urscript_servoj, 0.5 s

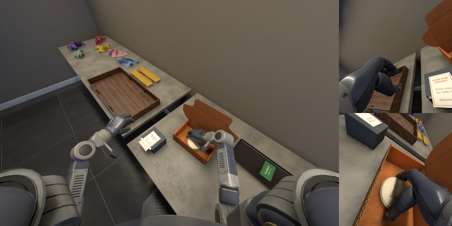R joints -30 -1 39 94 32 -71 -50, 419 -165 818, -6 6 -100, 79 62 -1, 96, tips 15 -17 120, 21 109 123, 4 111 122, -12 112 119, -28 109 99. L joints -45 -26 58 119 68 -44 -47, 437 213 1003, 51 -24 -83, -74 37 -56, 30, tips 15 -24 125, 21 -69 125, 4 -69 125, -13 -70 122, -28 -72 109. Torso joints 670. Base. Head 0 52. Camera 108 0 1525, 62 0 -78, 0 -100 0
servoj([-0.5180, -0.0237, 0.6859, 1.6321, 0.5504, -1.2457, -0.8802]) # right
rq_move(0) # right
set_thumb([0.015, -0.017, 0.120]) # right
set_index([0.021, 0.109, 0.123]) # right
set_middle([0.004, 0.111, 0.122]) # right
set_ring([-0.012, 0.112, 0.119]) # right
set_little([-0.028, 0.109, 0.099]) # right
servoj([-0.7793, -0.4624, 1.0190, 2.0695, 1.1869, -0.7751, -0.8249]) # left
rq_move(175) # left
set_thumb([0.015, -0.024, 0.125]) # left
set_index([0.021, -0.069, 0.125]) # left
set_middle([0.004, -0.069, 0.125]) # left
set_ring([-0.013, -0.070, 0.122]) # left
set_little([-0.028, -0.072, 0.109]) # left
set_torso([0.670])
set_base([0.000, 0.000, 0.0000])
set_head([0.0001, 0.8992])

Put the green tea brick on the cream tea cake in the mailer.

servoj([-0.5189, -0.0137, 0.6629, 1.8437, 0.4960, -1.4084, -0.7600]) # right
set_index([0.022, 0.112, 0.120]) # right
set_middle([0.004, 0.112, 0.123]) # right
set_little([-0.028, 0.108, 0.099]) # right
rq_move(173) # left
set_index([0.021, -0.070, 0.125]) # left
set_base([0.000, 0.000, 0.0002])
